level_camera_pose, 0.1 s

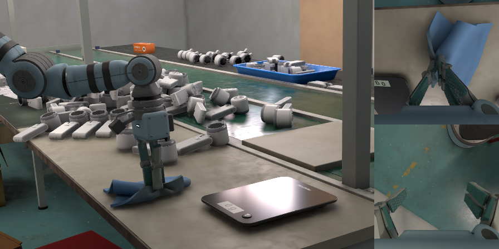R -345 315 507, 0 100 0, 29 0 96, 120. L -87 376 1107, 3 100 -7, -46 8 88, 4. Camera 1163, -1 23 97, 100 6 0
R414579377500600500529500596120 L478594527503600493454508588004

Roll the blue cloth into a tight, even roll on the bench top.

L481596522504600494454507588006
